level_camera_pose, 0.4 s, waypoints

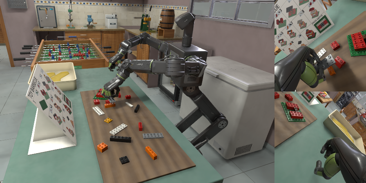R -158 495 1443, 0 100 0, -86 0 -51, 13, tips 17 27 107, 17 67 108, 6 43 74, -10 40 67, -22 39 60. L -136 515 1006, 1 100 0, 93 -1 38, 8, tips 17 -31 107, 18 -62 108, 7 -45 63, -10 -43 56, -22 -42 51. Base. Camera 581, 2 42 91, 100 -4 0
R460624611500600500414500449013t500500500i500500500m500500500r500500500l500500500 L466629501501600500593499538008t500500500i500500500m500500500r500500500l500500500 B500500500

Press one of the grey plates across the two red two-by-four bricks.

R460624611499600500414500449013i499500500l501500500 L452630526500600500599500511000t501490496i502509496l501501501
